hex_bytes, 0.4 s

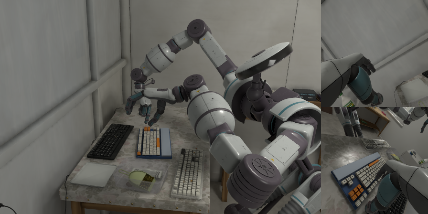R -98 750 1873, -15 99 7, 35 12 -93, 59, tips 22 4 154, 21 112 155, 9 55 93. L -74 489 1233, -52 85 6, 85 52 -9, 77, tips 21 -9 153, 30 -107 154, 6 -107 154. Base. Camera 873, 0 34 94, 100 -1 0

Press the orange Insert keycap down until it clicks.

72079266C87472BDF280780080080080080080080080080080080080080080080058A800800800800800800800800800800800800
